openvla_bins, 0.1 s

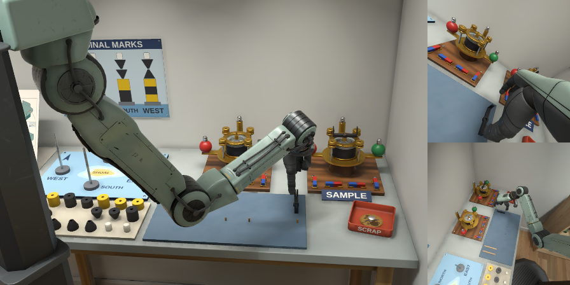R 237 107 1454, 6 88 47, 22 -47 86, 60, tips 20 2 148, 20 111 150, 8 53 89, -13 48 80. Base. Camera 878, -6 -89 -46

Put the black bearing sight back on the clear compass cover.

129 130 127 127 126 126 139 128 128 128 128 128 128 128 128 128 128 128 128 128 128 128
